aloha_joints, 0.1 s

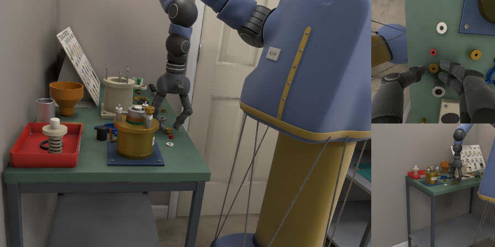R joints 124 29 -130 140 -55 4 -150, 493 -133 37, -1 0 -100, 95 -30 -1, 28, tips 0 -26 177, 15 25 178, -15 24 178. Torso joints 625. Camera 1015 742 400, -53 -78 -33, -85 52 13
[2.160, 0.503, -2.262, 2.444, -0.953, 0.070, -2.626, 0.18, 0.000, -0.026, 0.177, 0.015, 0.025, 0.178, -0.015, 0.024, 0.178, 0.625]

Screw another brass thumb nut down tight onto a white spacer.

[2.111, 0.516, -2.236, 2.439, -0.986, 0.041, -2.629, 0.18, 0.000, -0.026, 0.176, 0.015, 0.025, 0.178, -0.015, 0.024, 0.178, 0.626]
